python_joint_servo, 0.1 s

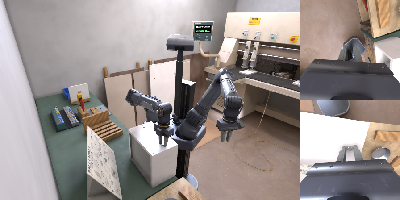R joints -25 65 58 59 -58 97 -99, 432 168 264, 0 0 -100, 15 99 0, 24. L joints -8 -14 -34 98 -26 85 19, 263 460 321, 0 0 -100, 70 -71 0, 20. Torso joints 577. Base. Camera 1149 618 946, -72 -54 -43, -60 80 -1
right.servo_j([-0.432, 1.134, 1.007, 1.033, -1.004, 1.701, -1.721])
right.gripper.move(0.024)
left.servo_j([-0.137, -0.243, -0.587, 1.709, -0.452, 1.477, 0.340])
left.gripper.move(0.020)
torso.move(0.577)
base.move(0.000, 0.000, 0.000)

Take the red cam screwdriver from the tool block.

right.servo_j([-0.450, 1.122, 1.007, 0.997, -0.994, 1.730, -1.737])
left.servo_j([-0.139, -0.233, -0.553, 1.723, -0.445, 1.473, 0.417])
left.gripper.move(0.054)
